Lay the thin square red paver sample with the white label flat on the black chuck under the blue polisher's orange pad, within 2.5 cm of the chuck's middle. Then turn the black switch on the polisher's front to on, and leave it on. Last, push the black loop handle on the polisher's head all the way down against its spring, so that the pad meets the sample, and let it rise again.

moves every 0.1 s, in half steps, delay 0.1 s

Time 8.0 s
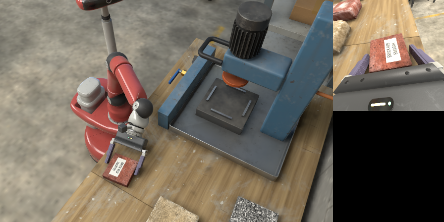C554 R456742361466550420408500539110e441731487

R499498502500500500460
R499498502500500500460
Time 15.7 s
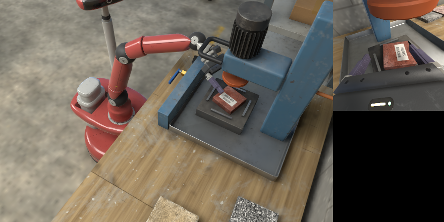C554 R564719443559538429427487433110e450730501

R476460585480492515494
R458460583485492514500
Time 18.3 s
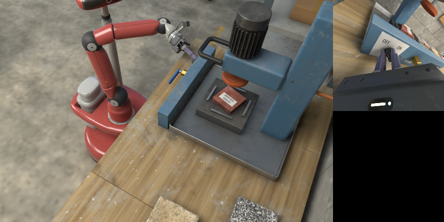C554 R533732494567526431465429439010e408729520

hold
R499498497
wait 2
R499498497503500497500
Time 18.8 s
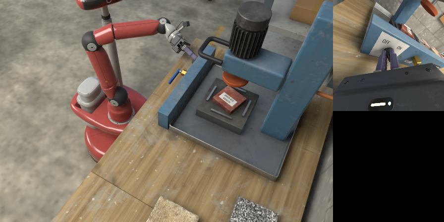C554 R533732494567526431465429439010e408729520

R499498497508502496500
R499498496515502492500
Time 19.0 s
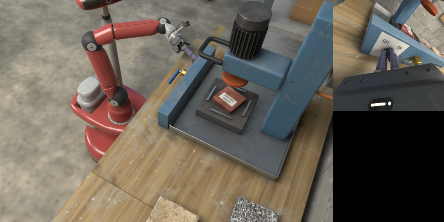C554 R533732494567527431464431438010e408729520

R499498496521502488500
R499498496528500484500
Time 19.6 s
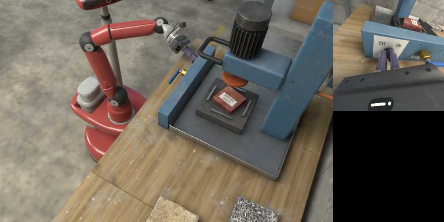C554 R533732493572534440454458421010e406730520

R499498496534500480500
R499498496534500480500
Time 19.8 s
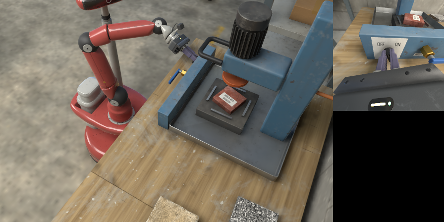C554 R533732493574536443452469418010e404730519

R499498496534500480500
R499498496534500480500
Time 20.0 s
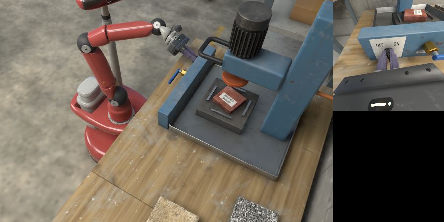C554 R533732493578537449450487414010e403730519

R499498496534500482500
R499500496534500480500
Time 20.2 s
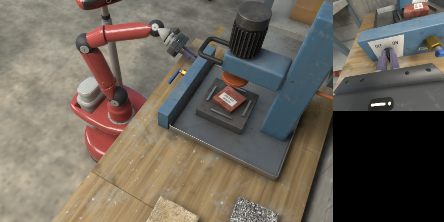C554 R532732493580538454450501414010e401731518

R499500496534500480500
R499500496534500480500e485504480
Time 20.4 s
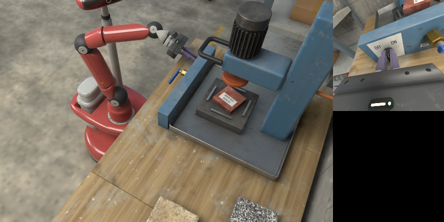C554 R532732492583537458450516415010e400731518

R499500496534500480500e484504467
R499500496534500480500
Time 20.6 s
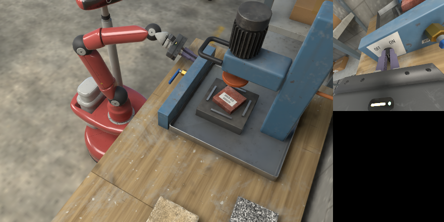C554 R532732492586536463452530418010e398732516

R499500497534500482500e484504473
R499500497534500480500e484506467
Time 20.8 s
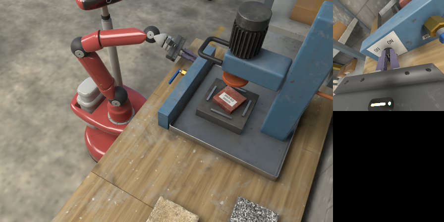C554 R532732492588534467454543422010e396732513

R499500497534500482500e485506468
R499500497529500482500
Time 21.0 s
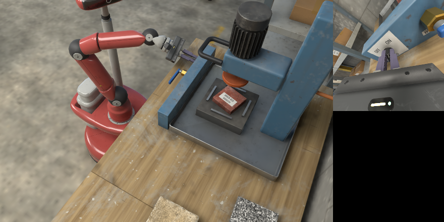C554 R532732492590531471458556429010e394733510

R499500497526500485500e488506485
R501498498518500489500
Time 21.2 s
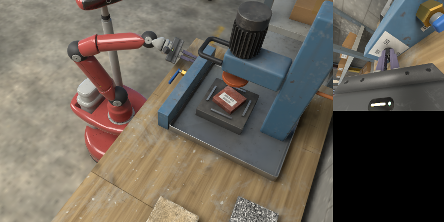C554 R532732492592528474462565435010e393733508

R501498498510500495500e496502486
R501498498505500497500
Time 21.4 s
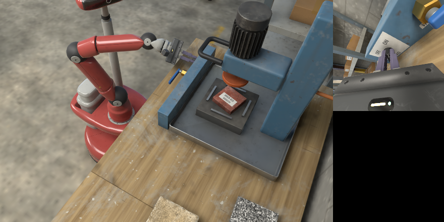C554 R532732492593527476464570439010e392734507

hold
hold
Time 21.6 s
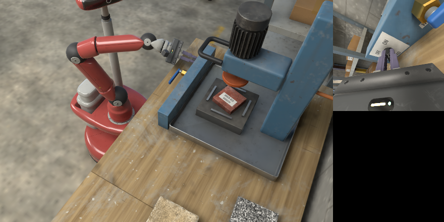C554 R532732492593527476464571439010e392734506

R501498498503500499517
hold
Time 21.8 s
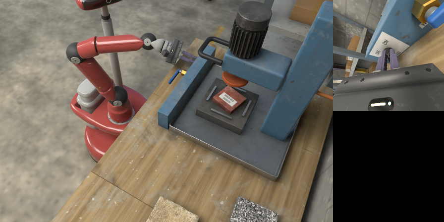C554 R532732492593527476464571439010e392734506

R501500498500500500500
hold
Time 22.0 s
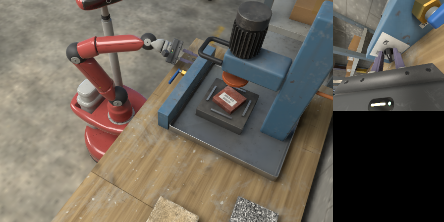C554 R532732492593526476465571440027e392734506

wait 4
R501502498
hold
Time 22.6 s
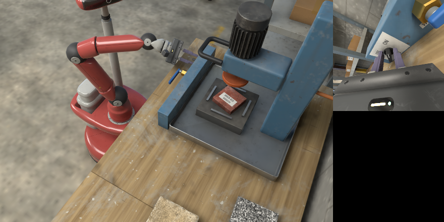C554 R532732492593526476464571439027e392734506

hold
hold
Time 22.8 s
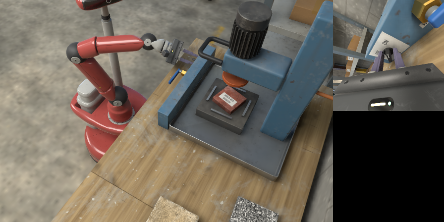C554 R532732492593526476464571439027e392734506

R489496501
R477490501
R465480499496500501500
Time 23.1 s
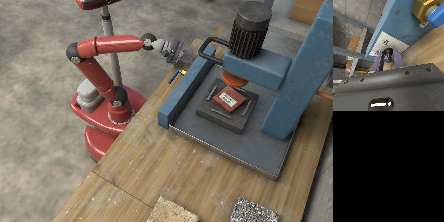C554 R532732492593527476464571439027e391734506

R460470493492502499500
R462450481485506499500
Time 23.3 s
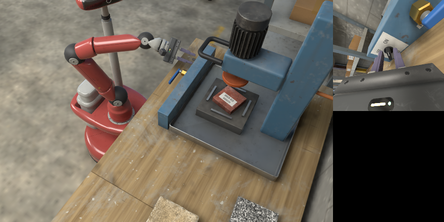C554 R528730492593526476464570439027e389735505

R469430466479508499500
R482412454475510500500
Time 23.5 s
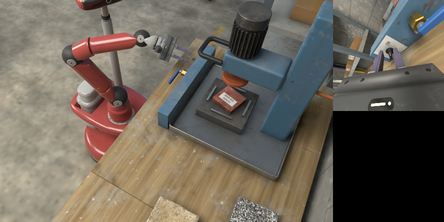C554 R525727491593525474464568437027e386737504

R492402447471512499500
R503400446468512500500
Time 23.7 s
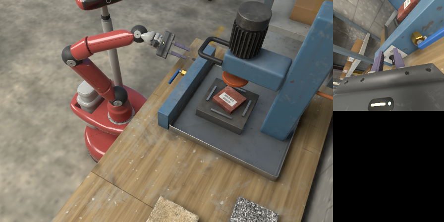C554 R521716486592522467461561431027e387736504

R508398446468512500500
R511398447470514501500
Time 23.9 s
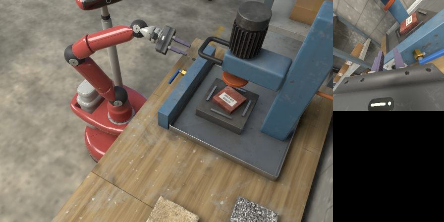C554 R522706480590518461458552426027e391735504

R513398447470514501500
R516400444470514503500
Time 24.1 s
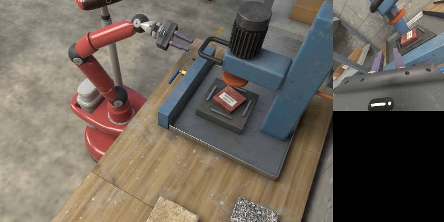C554 R523695475588514455454544423027e397732504

R518402441469514504500
R520406439469516504500
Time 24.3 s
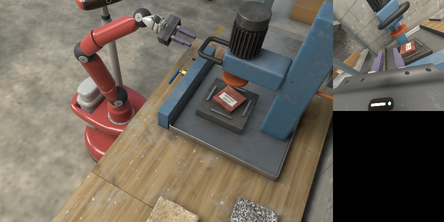C554 R524684469586510449449534421027e404730504

R525412437469518504500
R533432433468518506500
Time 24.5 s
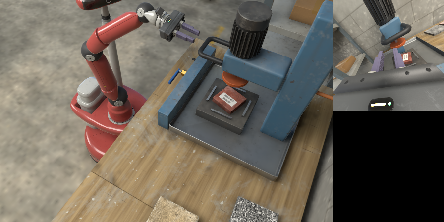C554 R526674463583506444444524420027e413728504

R537454432472516508500
R535482438479512508500
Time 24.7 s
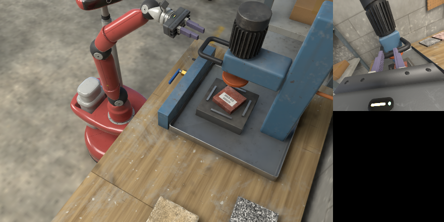C554 R529667458580502440440516422027e424727506

R531504451484510505500
R516516470491506501500
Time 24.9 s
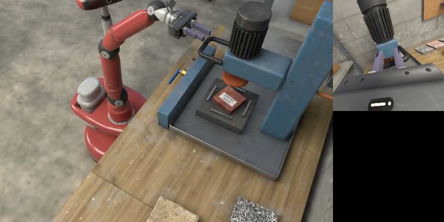C554 R534664449576499435435505424027e432727507

R504520487
R497512497
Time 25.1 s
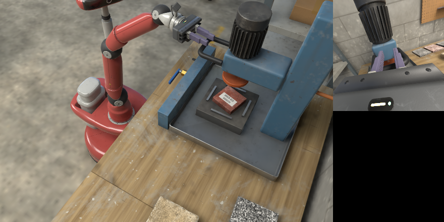C554 R536666446574497433433501426027e433727507

R498504499500500500500
hold
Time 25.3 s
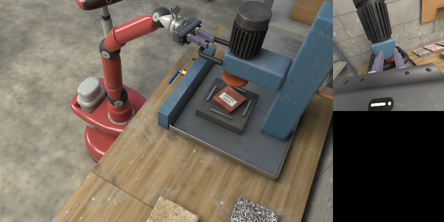C554 R536667445574497433433501426027e431727506

hold
hold
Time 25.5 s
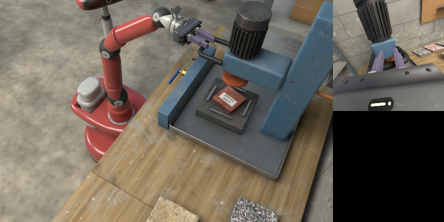C554 R536667445574497433433501426027e431727506

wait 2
R496498501
hold
R496498499
